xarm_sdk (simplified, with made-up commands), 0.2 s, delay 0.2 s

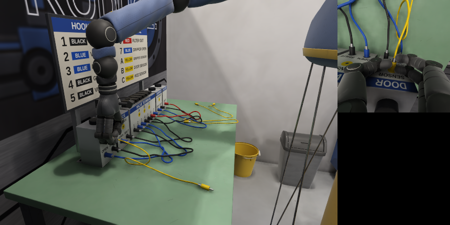R 852 -85 940, 0 0 -100, 23 97 0, 5, tips 0 -15 158, 15 12 159, -15 12 160. Base. Camera 673 596 1287, -3 -94 -33, -100 3 0
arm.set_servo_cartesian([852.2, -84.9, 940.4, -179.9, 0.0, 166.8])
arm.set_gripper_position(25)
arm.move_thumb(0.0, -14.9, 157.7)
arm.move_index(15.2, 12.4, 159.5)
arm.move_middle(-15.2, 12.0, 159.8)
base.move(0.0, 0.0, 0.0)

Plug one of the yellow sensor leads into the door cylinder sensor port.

arm.set_servo_cartesian([853.7, -85.0, 940.6, -179.9, -0.2, 166.6])
arm.set_gripper_position(174)
arm.move_thumb(0.0, -27.1, 159.1)
arm.move_index(15.2, 25.7, 160.2)
arm.move_middle(-15.2, 27.8, 160.7)
base.move(-0.2, 0.0, 0.0)
